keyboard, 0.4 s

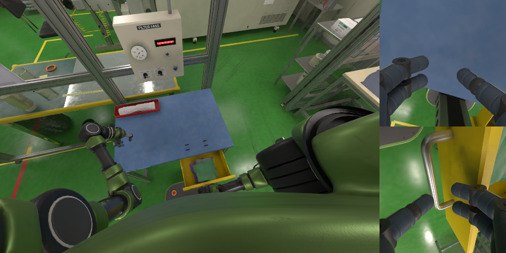R 140 973 28, 19 88 43, -22 -39 90, 19, tips 0 -19 146, 12 18 147, -12 18 146. L -401 767 298, -1 100 4, 88 -1 48, 32, tips 0 25 146, 12 -24 147, -12 -24 146. Base. Camera 1734, 0 88 47, 100 0 0

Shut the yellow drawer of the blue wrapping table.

R> f2 L> x1
